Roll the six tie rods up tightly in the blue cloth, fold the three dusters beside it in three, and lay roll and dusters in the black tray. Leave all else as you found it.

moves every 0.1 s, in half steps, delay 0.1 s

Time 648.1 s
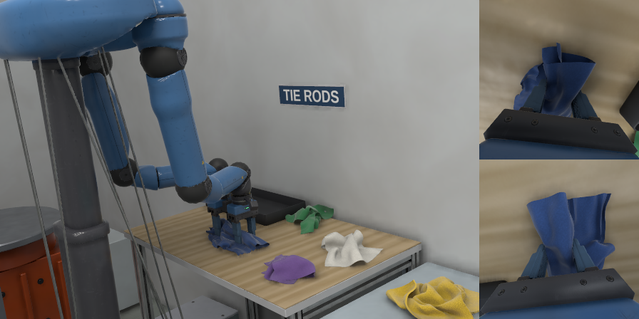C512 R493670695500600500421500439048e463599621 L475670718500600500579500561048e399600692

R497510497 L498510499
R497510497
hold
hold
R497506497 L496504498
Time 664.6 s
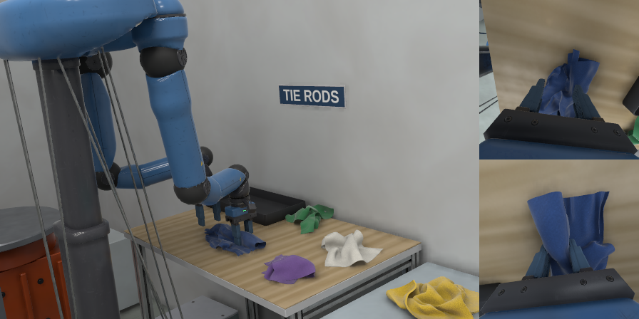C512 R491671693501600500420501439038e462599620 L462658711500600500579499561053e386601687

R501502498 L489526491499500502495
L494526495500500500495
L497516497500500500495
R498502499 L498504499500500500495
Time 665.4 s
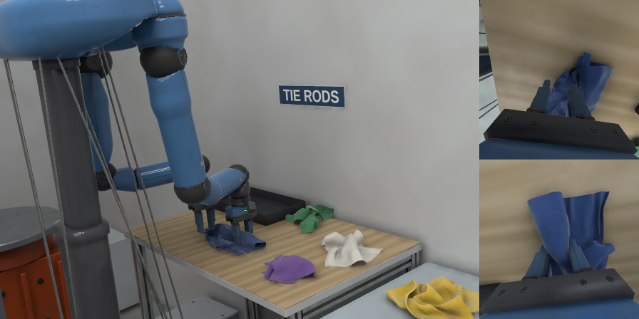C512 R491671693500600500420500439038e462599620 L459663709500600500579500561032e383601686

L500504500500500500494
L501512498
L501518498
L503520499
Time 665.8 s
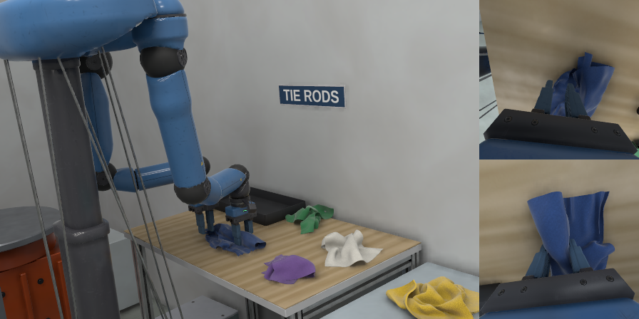C512 R491671693500600500420500439038e462599620 L459665709500600500579500561027e383601686

L503520499
L501518498
L498516499
L500514500
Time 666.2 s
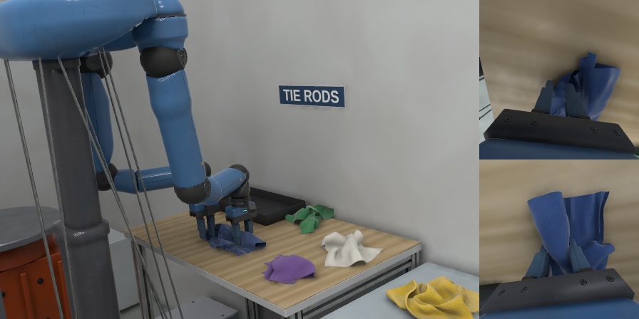C512 R491671693500600500420500439038e462599620 L459669708500600500579500561027e383601686

L500512500
L500512500
L502510501500500500497
hold
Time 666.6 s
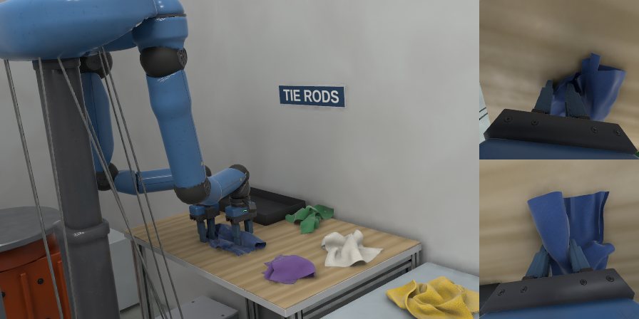C512 R491671693500600500420500439038e462599620 L460672709500600500579500561026e384601687

L501504503500500500495
L501504503500500500496
L501504503500500500495
L501504503
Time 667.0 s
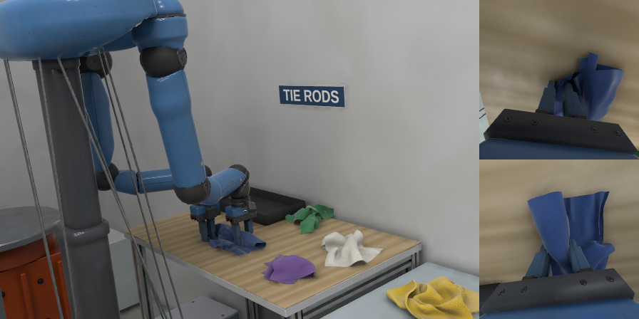C512 R491671693500600500420500439038e462599620 L460672709501600500579499561016e384601687

L501504503499500502496
L501504503
L502504501500500500497
L504504502
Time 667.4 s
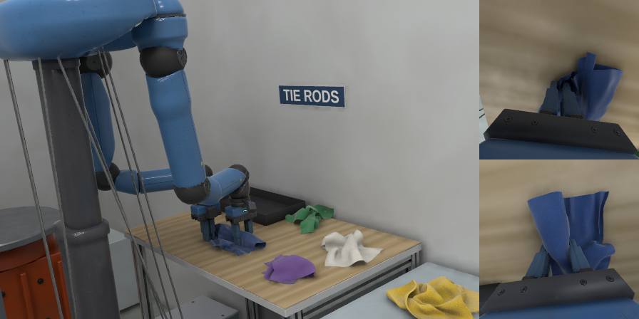C512 R491671693500600500420500439038e462599620 L461672709500600500579500561008e385601687

L501504503500500500497
L503504503
L503506503499500502497
L503506503
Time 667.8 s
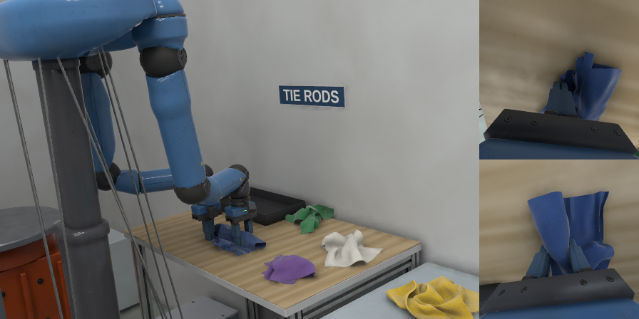C512 R491671693500600500420500439038e462599620 L461672710500600500579500561002e385601687

hold
L501506503500500500505
hold
hold
hold
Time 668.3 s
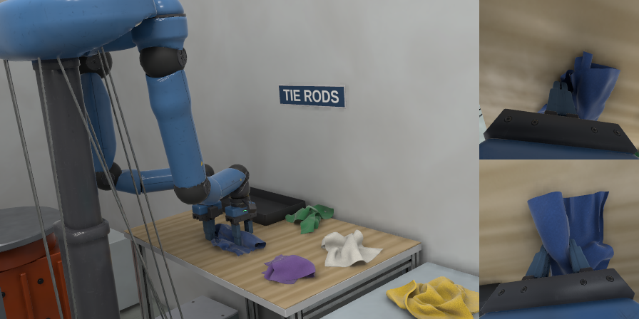C512 R491671693500600500420500439038e462599620 L462672710500600500579500561002e386601687

hold
hold
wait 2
L500492500
L500480500
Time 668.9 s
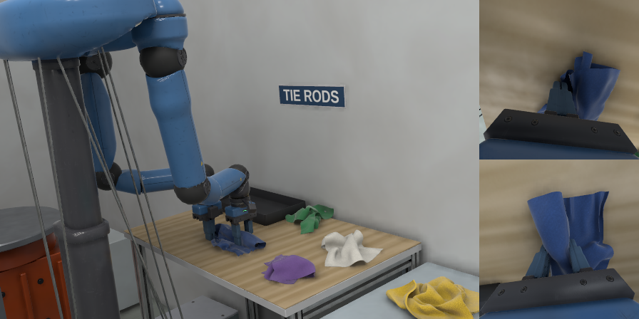C512 R491671693500600500420500439038e462599620 L462672710500600500579500561002e386601687

L502472501
L502470501
L502468501
L504468502
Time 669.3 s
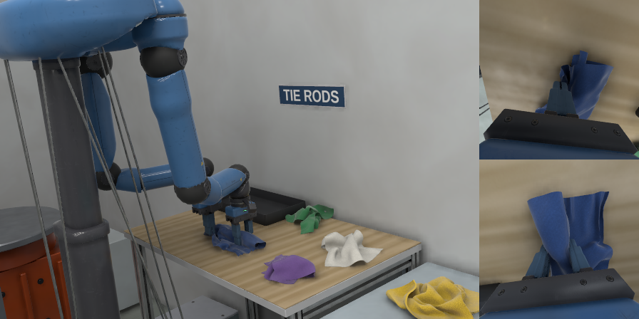C512 R491671693500600500420500439038e462599620 L462666710500600500579500561002e386601687

L504470502
L504470502
L505470502
L505472502
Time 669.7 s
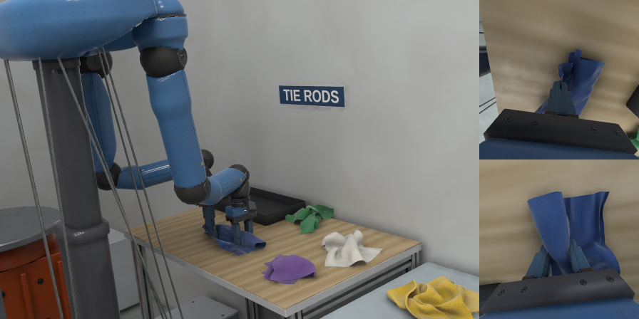C512 R491671693500600500420500439038e462599620 L463659711500600500579500561002e386601687

L504472502
L502470501
L499472497
L494476493
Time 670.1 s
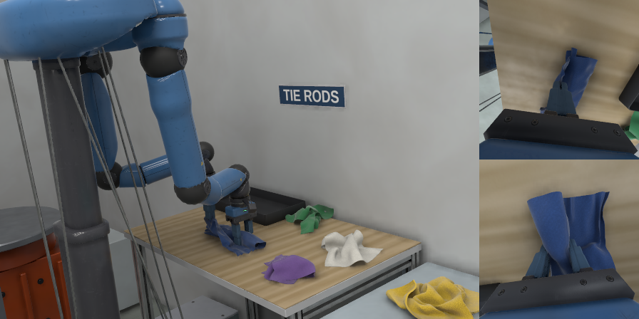C512 R491671693500600500420500439038e462599620 L464653711500600500579500561002e388601688

L488484488
L483494484
L481502483
L483504484
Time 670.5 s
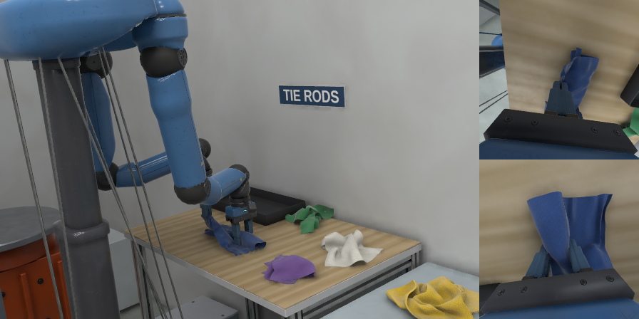C512 R491671693500600500420500439038e462599620 L461649708500600500579500561002e385601687

L483508484
L484510486
L486510487
L486512487
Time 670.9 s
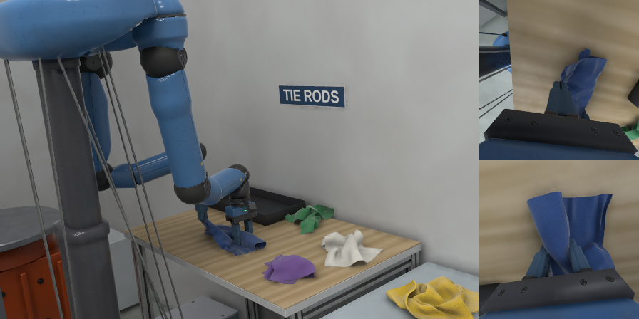C512 R491671693500600500420500439038e462599620 L457651705500600500579500561002e381601686

L488514488
L487514490
L487514490
L487514490
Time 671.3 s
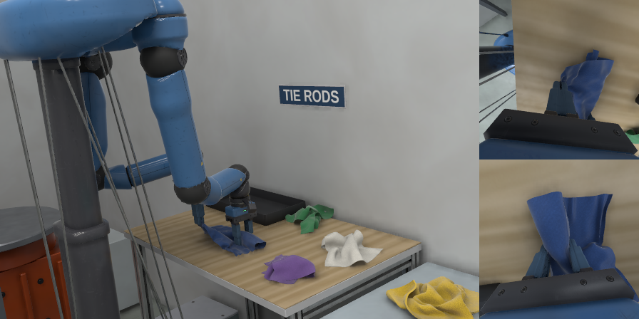C512 R491671693500600500420500439038e462599620 L455654702500600500579500561002e377600685

L487514490
L490512489
L494506493
hold
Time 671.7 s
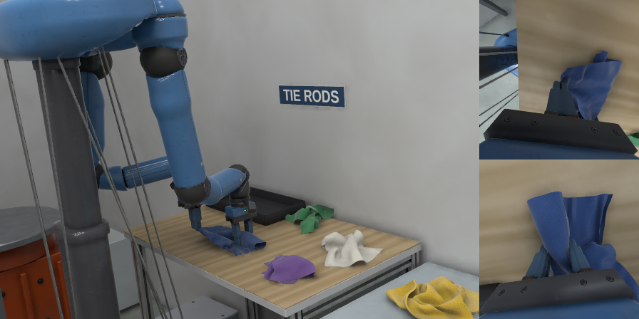C512 R491671693500600500420500439038e462599620 L452657700500600500579500561002e374600685

hold
hold
hold
hold
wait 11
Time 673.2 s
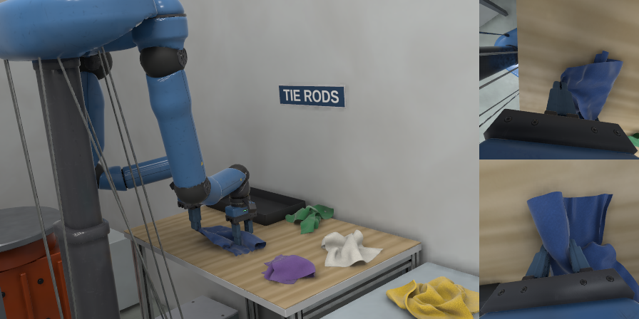C512 R491671693500600500420500439038e462599620 L452657700500600500579500561002e373600685

hold
hold
hold
hold
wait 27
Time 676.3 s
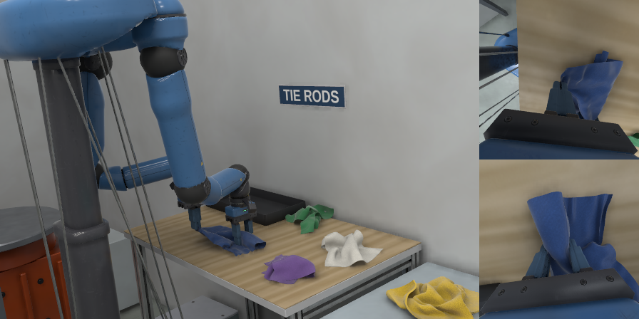C512 R491671693500600500420500439038e462599620 L452657700500600500579500561002e373600685

hold
hold
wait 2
L496504498
L494506495
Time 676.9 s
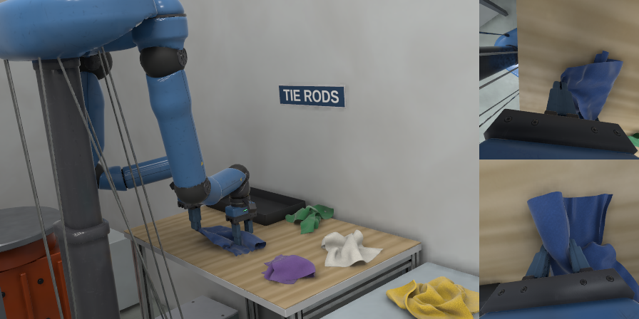C512 R491671693500600500420500439038e462599620 L452657700500600500579500561002e373600685

L494506495
L494506495
L492506494
L492506494
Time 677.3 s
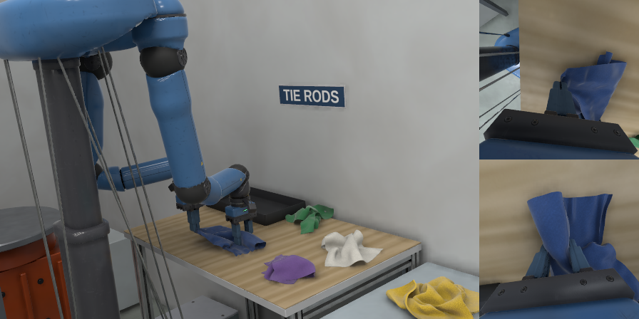C512 R491671693500600500420500439038e462599620 L450659699500600500579500561002e372599685

L494506495
L494506495
hold
L498502499
